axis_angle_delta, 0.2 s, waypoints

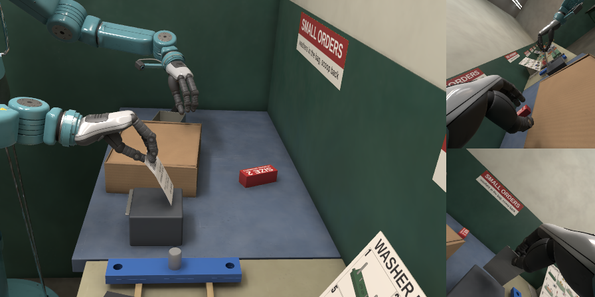R 443 -282 174, 66 -7 -74, 74 -9 67, 0, tips 15 39 124, 21 51 125, 4 50 125. L 571 54 142, 12 -45 -89, -24 85 -46, 35, tips 16 -22 124, 21 -72 125, 4 -72 125. Base. Camera 372 -1062 561, 24 87 -42, 97 -24 7

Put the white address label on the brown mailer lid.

right position: 0.3 -0.1 0.6; rotation: 0.14 -0.92 -0.37 0.1; thumb: 0.1 0.7 -0.2; index: 0.0 -0.5 -0.2; middle: 0.0 -0.2 -0.2
left position: 0.0 0.0 0.0; gripper: 3.6; thumb: 0.0 0.0 0.0; index: 0.0 0.0 0.0; middle: 0.0 0.0 0.0
base: 0.0 0.0 0.0
